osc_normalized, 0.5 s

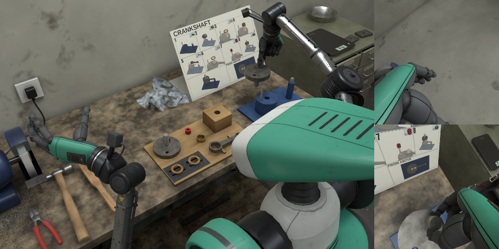R 594 -494 198, -3 33 -94, 38 -87 -31, 11, tips 15 30 124, 15 66 125, 7 45 63, -10 43 56, -20 38 54. L 508 302 422, 94 -31 17, -29 -95 -11, 96, tips 15 12 123, 21 -106 124, 4 -106 125, -13 -107 122, -28 -104 102. Base. Camera -171 461 938, 60 -46 -66, -63 -78 -3

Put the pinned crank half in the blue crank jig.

[-0.260, -0.046, -0.028, 0.000, 0.003, -0.546, 1.00, 0.000, 0.000, 0.000, 0.000, 0.000, 0.000, 0.000, 0.000, 0.000, 0.000, 0.000, 0.000, 0.000, 0.000, 0.000, 0.000, 0.000, 0.000, 0.000, 0.000, 0.000, -1.00, 0.000, 0.000, 0.000, 0.000, 0.000, 0.000, 0.000, 0.000, 0.000, 0.000, 0.000, 0.000, 0.000, 0.000, 0.000, 0.000, 0.000, 0.000]
